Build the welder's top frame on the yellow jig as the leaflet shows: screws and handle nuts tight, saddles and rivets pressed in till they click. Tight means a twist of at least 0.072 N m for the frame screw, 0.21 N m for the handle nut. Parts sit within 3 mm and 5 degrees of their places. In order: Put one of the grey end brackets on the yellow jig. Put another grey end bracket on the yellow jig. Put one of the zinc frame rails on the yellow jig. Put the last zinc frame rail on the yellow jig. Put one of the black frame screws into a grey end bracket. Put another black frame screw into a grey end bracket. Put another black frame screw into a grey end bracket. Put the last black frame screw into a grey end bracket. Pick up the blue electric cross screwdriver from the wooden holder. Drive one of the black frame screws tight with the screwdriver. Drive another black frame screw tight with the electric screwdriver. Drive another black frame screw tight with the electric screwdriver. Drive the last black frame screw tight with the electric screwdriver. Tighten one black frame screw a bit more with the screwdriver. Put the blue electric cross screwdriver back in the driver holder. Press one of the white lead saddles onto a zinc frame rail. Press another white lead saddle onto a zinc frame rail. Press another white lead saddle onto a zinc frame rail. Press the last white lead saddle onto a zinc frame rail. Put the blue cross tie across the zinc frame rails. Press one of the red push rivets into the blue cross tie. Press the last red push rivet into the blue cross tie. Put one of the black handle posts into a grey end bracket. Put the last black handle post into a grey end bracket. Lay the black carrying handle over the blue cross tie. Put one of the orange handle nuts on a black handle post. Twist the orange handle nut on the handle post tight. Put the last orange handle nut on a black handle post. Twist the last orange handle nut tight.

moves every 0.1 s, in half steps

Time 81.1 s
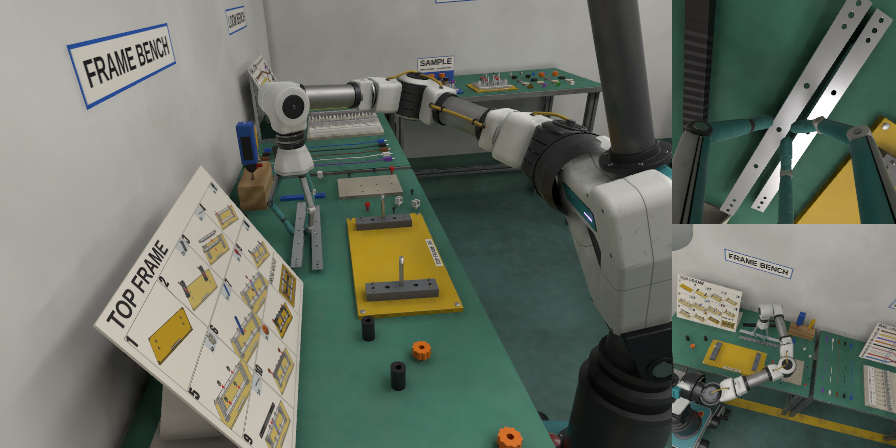C527 R468622486501600500600499503019t500479700i510509698m490509698e542560534

R540472485
R551472473i496493498m503494499
R558480460
R560488450
R562492444
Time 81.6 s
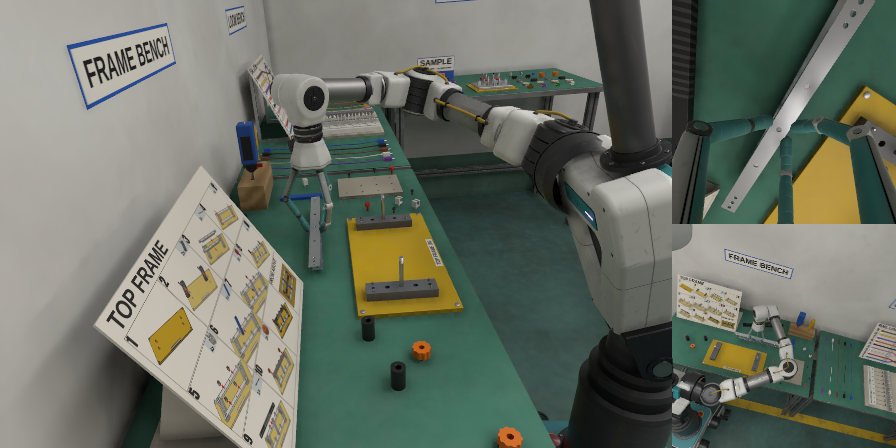C527 R479617480500600500600500503020t500479700i510509698m489509698e546558536

R562494441
R562496441
R562494441
R561494442e498492499
R559494448i497492498m504493498
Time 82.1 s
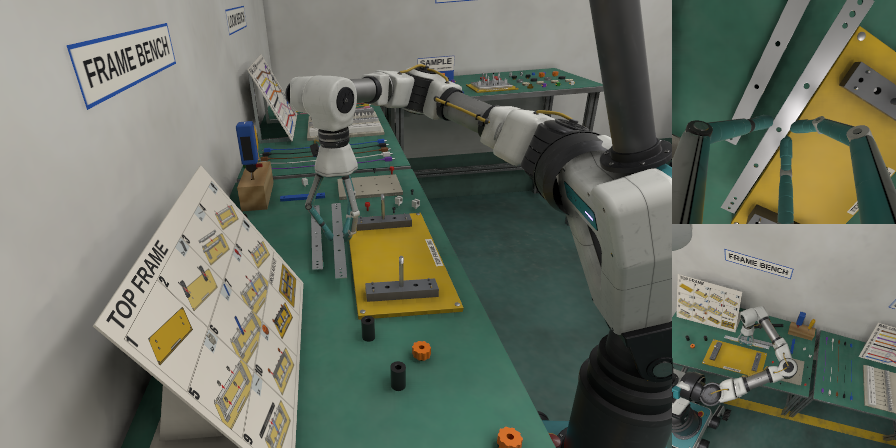C527 R493617467500600501600500503020t500479700i510509698m489509698e545557536

R556498456
R548500468
R543504477
R535504486i495494498m504494498
R529504491
